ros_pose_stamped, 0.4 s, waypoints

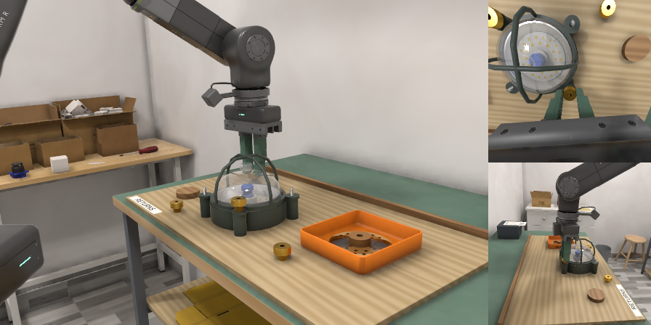R 559 221 78, 0 0 -100, -72 69 0, 23. Camera 616 -608 298, -9 97 -24, 100 8 -5
pose: {position: {x: 0.5588, y: 0.2212, z: 0.0784}, orientation: {x: 0.393, y: -0.919, z: 0.001, w: 0.002}}
gripper: {position: 0.0230}

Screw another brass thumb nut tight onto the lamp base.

pose: {position: {x: 0.5596, y: 0.2217, z: 0.0783}, orientation: {x: 0.395, y: -0.919, z: 0.001, w: 0.001}}
gripper: {position: 0.0380}
